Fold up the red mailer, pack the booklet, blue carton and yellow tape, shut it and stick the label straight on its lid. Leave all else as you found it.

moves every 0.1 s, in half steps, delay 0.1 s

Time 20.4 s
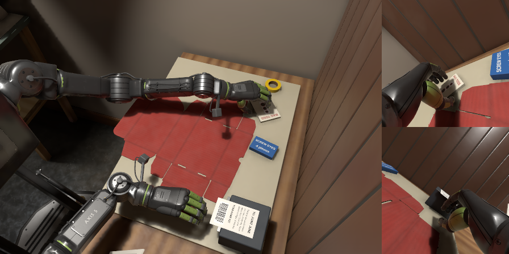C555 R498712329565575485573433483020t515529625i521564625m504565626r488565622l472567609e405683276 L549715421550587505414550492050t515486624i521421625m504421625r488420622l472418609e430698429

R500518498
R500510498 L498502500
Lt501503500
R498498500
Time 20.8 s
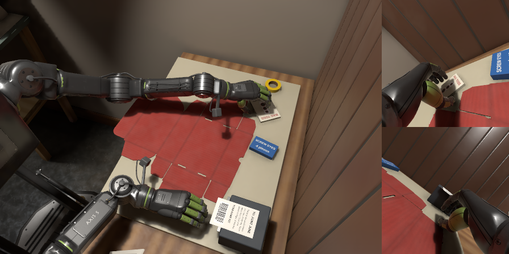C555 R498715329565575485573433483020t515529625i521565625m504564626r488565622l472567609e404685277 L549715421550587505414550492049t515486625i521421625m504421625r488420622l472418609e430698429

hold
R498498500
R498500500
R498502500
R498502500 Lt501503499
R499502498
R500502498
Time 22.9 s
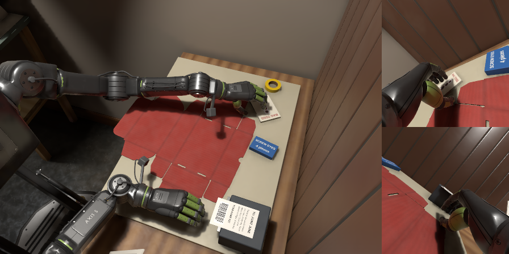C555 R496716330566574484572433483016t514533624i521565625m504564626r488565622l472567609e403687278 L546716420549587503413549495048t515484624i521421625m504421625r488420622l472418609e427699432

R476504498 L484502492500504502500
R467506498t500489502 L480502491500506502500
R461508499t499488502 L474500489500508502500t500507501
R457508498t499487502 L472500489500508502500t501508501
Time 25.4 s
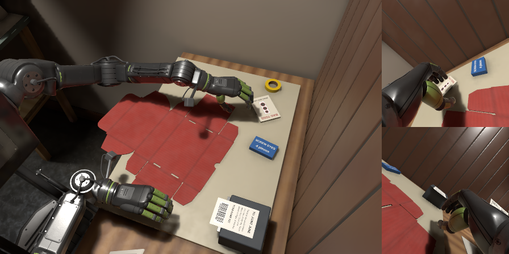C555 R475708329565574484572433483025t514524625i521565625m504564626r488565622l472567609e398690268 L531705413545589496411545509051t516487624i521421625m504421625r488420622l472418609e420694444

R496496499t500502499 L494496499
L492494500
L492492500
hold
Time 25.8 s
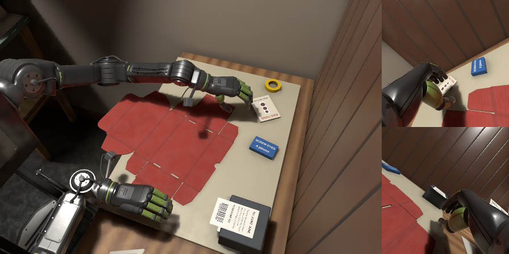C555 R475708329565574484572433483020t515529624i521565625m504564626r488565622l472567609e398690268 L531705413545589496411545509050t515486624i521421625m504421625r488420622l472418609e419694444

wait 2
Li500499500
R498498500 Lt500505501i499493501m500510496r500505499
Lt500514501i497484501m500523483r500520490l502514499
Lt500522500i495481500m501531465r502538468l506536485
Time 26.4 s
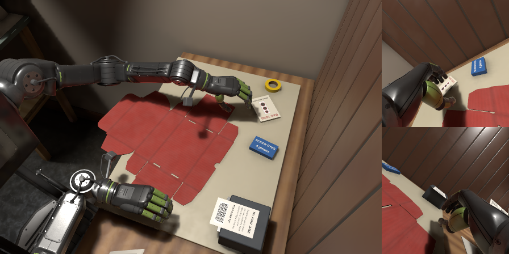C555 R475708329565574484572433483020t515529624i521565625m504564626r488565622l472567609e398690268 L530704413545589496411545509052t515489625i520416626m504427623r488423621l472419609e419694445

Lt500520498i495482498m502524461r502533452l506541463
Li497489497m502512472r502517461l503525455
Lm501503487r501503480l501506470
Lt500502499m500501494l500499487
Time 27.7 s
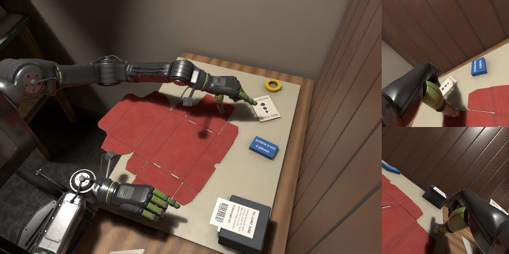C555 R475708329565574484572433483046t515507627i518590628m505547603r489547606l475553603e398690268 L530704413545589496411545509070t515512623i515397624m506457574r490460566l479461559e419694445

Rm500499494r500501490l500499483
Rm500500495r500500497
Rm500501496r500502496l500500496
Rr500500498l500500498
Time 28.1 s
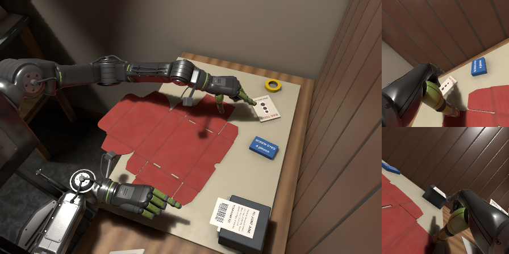C555 R475708329565574484572433483068t515488623i515601625m506542578r490539569l479539563e398690268 L530704413545589496411545509069t515512623i515399625m506457574r490460566l479461559e419694445

R496496501499498504500t500509501i500492500r500501498l500501497
R489492503501492513500t500511501i500489500
R484490504501490521500t500513500i500490499
R483490504500488525500t500511496i500490489
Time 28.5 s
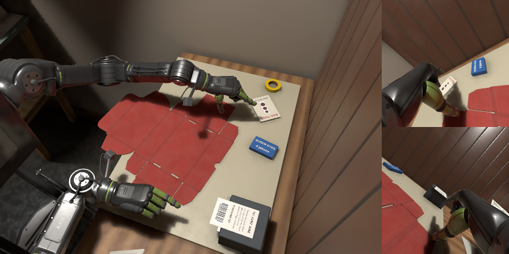C555 R474707330563577486575436485058t515496624i515593626m506544574r490540566l479539560e398689267 L530704413545589496411545509069t515512623i515399625m506457574r490460566l479461559e419694445

R482490506500488525500t500512489i501488482
R484490506500488523500t501512484i501490485
R484490506500488523500t500507489i500497492
R484488506502488525500t500505492i500499498
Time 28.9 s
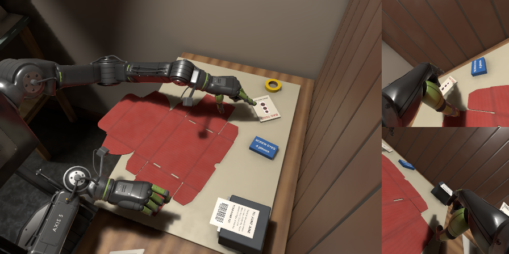C555 R470706331549587491586450492034t516512614i516578609m506544574r490540566l479539559e399686264 L530704413545589496411545509069t515512623i515399625m506457574r490460566l479461559e419694445

R482490508502490525500t499502499i500498499e511478497
R482490508500490525500t500501498i500499500
R484490508500488523500t500502500i500497500
R484490506500488523500t500501499i500501500
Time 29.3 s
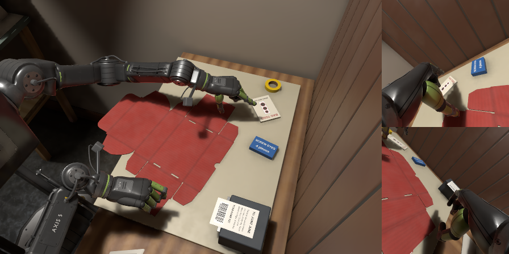C555 R467705333535594495594465498029t516516608i516576607m506544574r490540566l479539559e401682263 L530704413545589496411545509069t515512623i515399625m506457574r490460566l479461559e419694445

R484490506500488525500i500501500
R484490506500488525500
R484492506500488523500
R484492506502490523500
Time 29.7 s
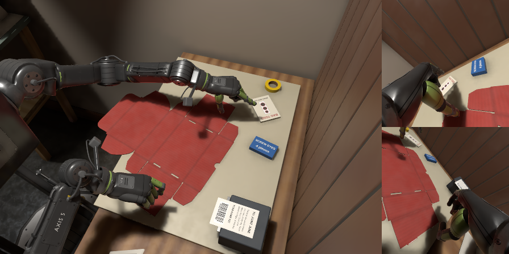C555 R462703335515599497598485509028t516517607i516577607m506544574r490540566l479539559e403679264 L530704413545589496411545509069t515512623i515399625m506457574r490460566l479461559e419694445

R484490506502490525500
R484490508500488525500
R486492507500490518500
R491496502501494511500
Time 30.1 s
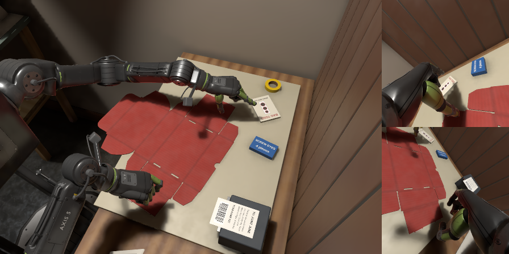C555 R459702337500600499599501516028t516517607i516577607m506544574r490540566l479539559e405676266 L530704413545589496411545509069t515512623i515399625m506457574r490460566l479461559e419694445

R496498499
R498498500500500500500
hold
hold
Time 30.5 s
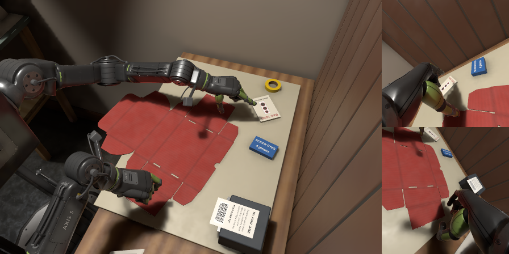C555 R458702338493600499598507520028t516517607i516577607m506544574r490540566l479539559e405675266 L530704413545589496411545509069t515512623i515399625m506457574r490460566l479461559e419694445

R496498499
B499503499
B497511497
B495521494
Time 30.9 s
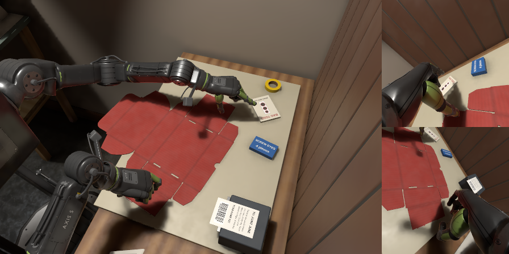C555 R458702338493600499598507520028t516517607i516577607m506544574r490540566l479539559e405675267 L530704413545589496411545509069t515512623i515399625m506457574r490460566l479461559e419694445

B492531491
B490539488
B488546486
B487551484
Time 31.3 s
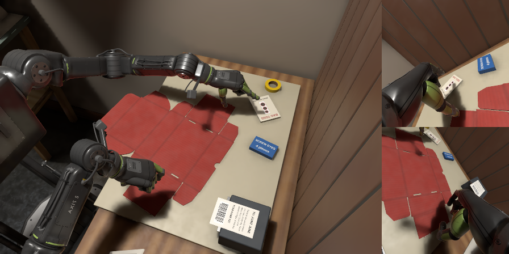C555 R460702347493600499598507517028t516517607i516577607m506544574r490540566l479539559e406675278 L534704421545589494412545511069t515512623i515399625m506457574r490460566l479461559e424694456

B486554483
B486555483
B486555483
B487553484
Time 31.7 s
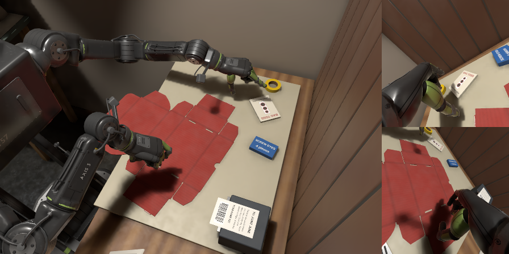C555 R464702366493600499599507512028t516517607i516577607m506544574r490540566l479539559e406675299 L542705436545589492412545516069t515512623i515399625m506457574r490460566l479461559e433694475

B488549485
B489542487
B491535489
B493526492
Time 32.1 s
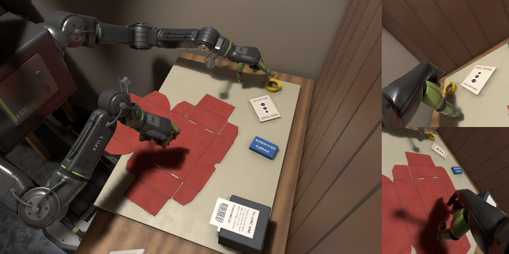C555 R469702382493600499599507508028t516517607i516577607m506544574r490540566l479539559e408675317 L550705448544589490413545520069t515512623i515399625m506457574r490460566l479461559e443694493

B495516495
B498506498
hold
hold
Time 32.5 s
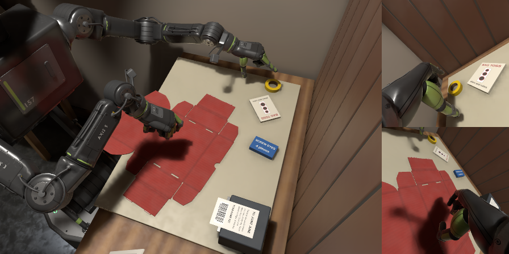C555 R470702388493600499600507506028t516517607i516577607m506544574r490540566l479539559e408676324 L553705453544589489413545521069t515512623i515399625m506457574r490460566l479461559e447694499

hold
L499500506
hold
hold
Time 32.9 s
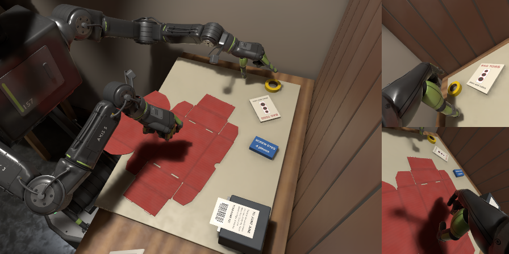C555 R470702387493600500600507506028t516517607i516577607m506544574r490540566l479539559e409675324 L553704452544589489413545521069t515512623i515398625m506457574r490460566l479461559e447694499

hold
hold
hold
hold
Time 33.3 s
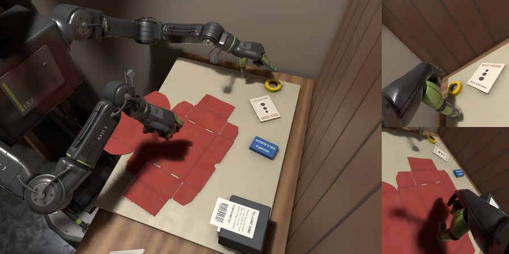C555 R470702387493600499600507506028t516517607i516577607m506544574r490540566l479539559e409675324 L553704452544589489413545521069t515512623i515398625m506457574r490460566l479461559e447694499

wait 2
E499501
E484506
E457517
E431527
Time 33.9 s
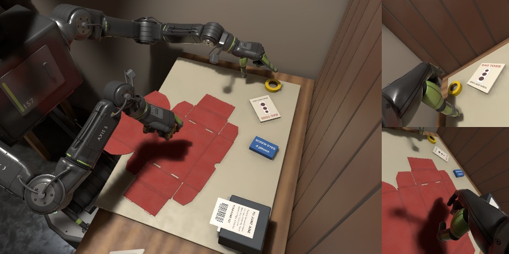C555 R470702388493600499600507506028t516517607i516577607m506544574r490540566l479539559e409675324 L553705453544589489413545521069t515512623i515398625m506457574r490460566l479461559e447694499

E421531
E436525
hold
hold
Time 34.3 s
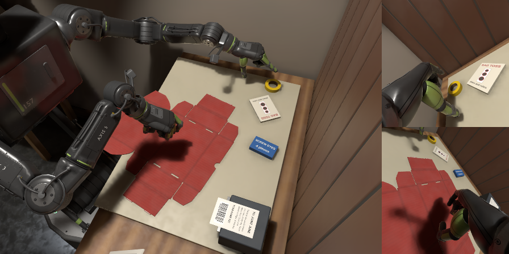C555 R470702388493600499600507506028t516517607i516577607m506544574r490540566l479539559e409675324 L553705452544589489413545521069t515512623i515398625m506457574r490460566l479461559e447694499

hold
hold
hold
hold
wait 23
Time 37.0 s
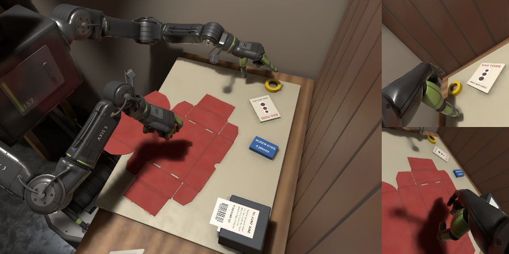C555 R470702388493600499600507506028t516517607i516577607m506544574r490540566l479539559e409675324 L553705453544589489413545521070t515512623i515397625m506457574r490460566l479461559e447694499

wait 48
Le498518484
Le497536464
L498498499e497544451
Le499540449
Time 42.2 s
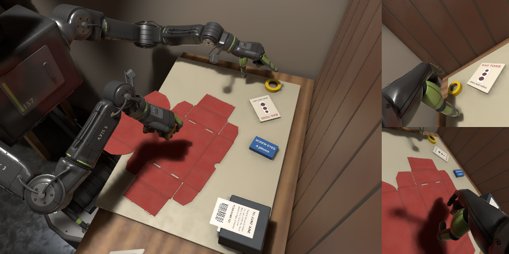C555 R470702388493600499600507506028t516517607i516577607m506544574r490540566l479539559e409675324 L553704453544589489413546521070t515512623i515396624m506457574r490460566l479461559e446697495

Le498536447
hold
Le500508485
hold
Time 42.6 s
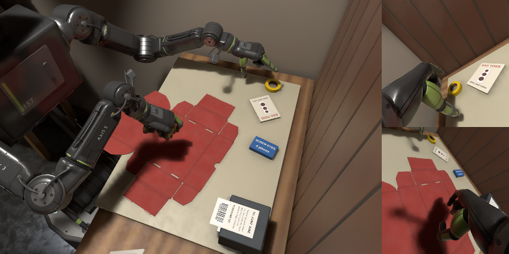C555 R470702387493600499600507506028t516517607i516577607m506544574r490540566l479539559e409675324 L553704453544589489414546521070t515512623i515396624m506457574r490460566l479461559e446704486

hold
hold
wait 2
R489536499500502500500 L466500488503520503500t500484501i500512501
R483572498500506500500 L436502478507542504500t500482498
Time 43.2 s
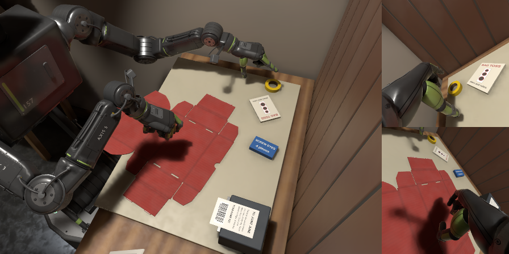C555 R470702388493600499600507506028t516517607i516577607m506544574r490540566l479539559e409675324 L553705453544589489414546521070t515512623i515396624m506457574r490460566l479461559e446705485

R484574500 L424502472508550506500t500484495i500512499
R492552500 L426502470508550506500t500488488i500510489
R498528499 L426502470508552506500t501490485i501513482
L426502470508552506500t500495491i501510485e488482532
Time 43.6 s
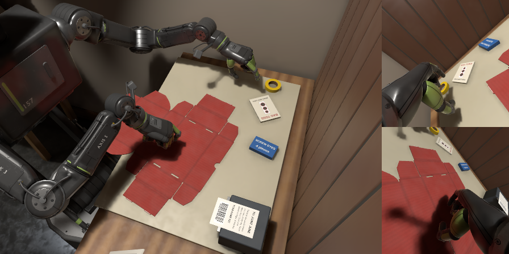C555 R468716388493600500600507503028t516517607i516577607m506544574r490540566l479539559e405683324 L539706447536591482424540551041t515491618i515413623m506457574r490460566l479461559e440701497

L426502470508552508500t500496494i500503493e492486523
L426504470508550508500t499498499i499500501
L426502470506552509500t500493498i500505500m500500498r500500498l500499499
L424502470506552507500t500499500i500502499m500500499r500500499l500499500
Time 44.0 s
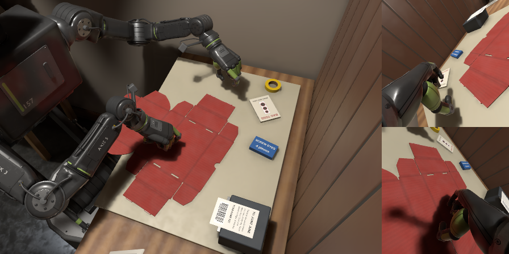C555 R468717388493600500600507503028t516517607i516577607m506544574r490540566l479539559e404684324 L523707441524594476446533578030t516484608i516422609m506457574r490460566l479461559e438697502

L424502470508552506500t500494499i501506496m500500498r500500498l500499499
L423504469508552508500t500502500i500498499m500500501r500500501l500500501
L428504469508550508500
L430506471508548506500
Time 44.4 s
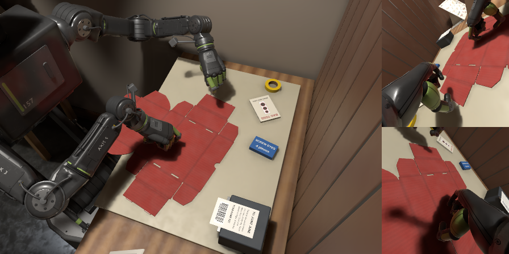C555 R468717388493600500600507503028t516517607i516577607m506544574r490540566l479539559e404684324 L506708434510596475478526594023t516480607i517427607m506457573r490460565l479460559e439695504

L439516475505542505500
L453530479505532505500i500499500
L474538488503518503500
L489536497
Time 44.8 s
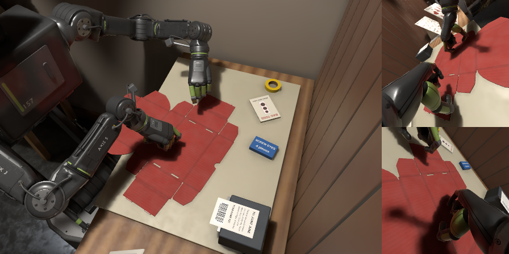C555 R468717387493600500600507503028t516517607i516577607m506544574r490540566l479539559e404684324 L494713429499598479506521598027t516483607i516423607m506457574r490460566l479461560e442694503

L496522501
hold
hold
hold
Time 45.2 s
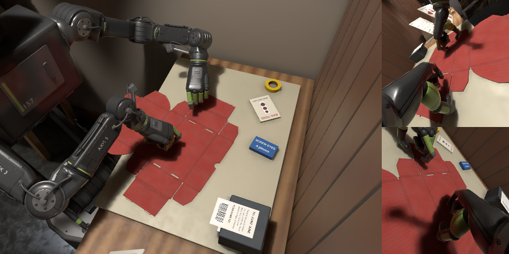C555 R468717388493600500600507503028t516517607i516577607m506544574r490540566l479539559e404684324 L492718429498598479509521597028t516483607i516423607m506457574r490460566l479461560e440696503

R497506497 L495498495
R496514493 L490498494
R497512495 L490500494
hold
hold
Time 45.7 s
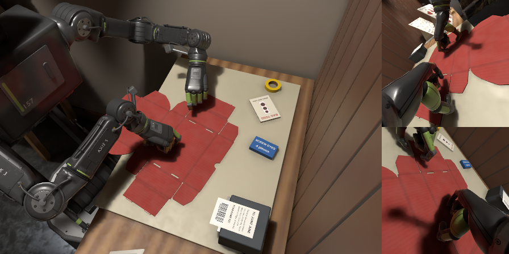C555 R468719387493600500600507503028t516517607i516577607m506544574r490540566l479539559e403685323 L492718428498598479509521597028t516483607i516423607m506457574r490460566l479461560e440696503

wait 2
R498498499
R498504499
R498508499
R498512499
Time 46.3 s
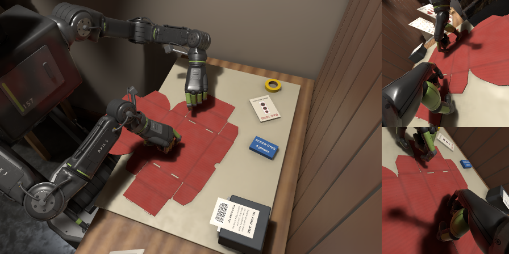C555 R468720387493600500600507503028t516517607i516577607m506544574r490540566l479539559e403685324 L491718428498598479509521597028t516483607i516423607m506457574r490460566l479461560e440696503

R498512499
R498512499
R498512499
R496516499500500500500
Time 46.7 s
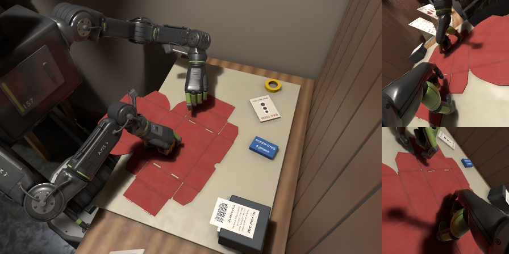C555 R468722387493600500600507503028t516517607i516576606m506544574r490540566l479539559e402686324 L491718428498598479509521597028t516483607i516423607m506457574r490460566l479461560e440696503

R494520500
R494522500i499502503
R494526500i499503504
L500498500
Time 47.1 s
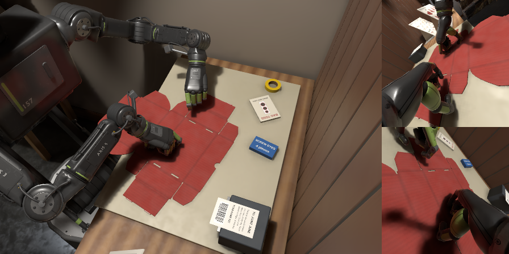C555 R469723387495600500600505503027t516517607i517575605m506544574r490540566l479539559e402687323 L491718428498598479509521597028t516483607i516423607m506457574r490460566l479461560e440696503

Ri499503505
Ri499504505
Rt501499500i499504506
Ri499505506
R494530500 L499504498
Ri498506507 L499508498
